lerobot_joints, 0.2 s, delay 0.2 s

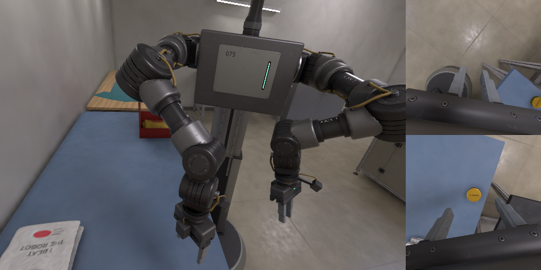R joints 90 3 -128 76 -53 9 28, 557 -94 186, 0 0 -100, 68 73 0, 80. L joints 89 11 -128 122 -74 -27 68, 407 197 202, 21 21 -95, 72 -70 0, 28. Torso joints 938. Base. Camera 913 -84 714, -89 -4 -46, -11 99 12
{"right_j1.pos": 90.0, "right_j2.pos": 3.2, "right_j3.pos": -127.9, "right_j4.pos": 75.7, "right_j5.pos": -53.1, "right_j6.pos": 8.8, "right_j7.pos": 28.3, "right_grip.pos": 73, "left_j1.pos": 89.1, "left_j2.pos": 10.9, "left_j3.pos": -127.5, "left_j4.pos": 122.0, "left_j5.pos": -74.3, "left_j6.pos": -27.1, "left_j7.pos": 68.3, "left_grip.pos": 25, "t1.pos": 938.5, "forward.pos": 0.0, "left.pos": 0.0, "turn_left.pos": 0.0}

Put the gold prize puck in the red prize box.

{"right_j1.pos": 89.8, "right_j2.pos": 5.1, "right_j3.pos": -127.9, "right_j4.pos": 72.5, "right_j5.pos": -53.5, "right_j6.pos": 10.6, "right_j7.pos": 9.0, "right_grip.pos": 73, "left_j1.pos": 89.3, "left_j2.pos": 11.0, "left_j3.pos": -127.5, "left_j4.pos": 122.3, "left_j5.pos": -74.4, "left_j6.pos": -27.0, "left_j7.pos": 68.5, "left_grip.pos": 25, "t1.pos": 936.8, "forward.pos": 0.1, "left.pos": 0.0, "turn_left.pos": 0.0}
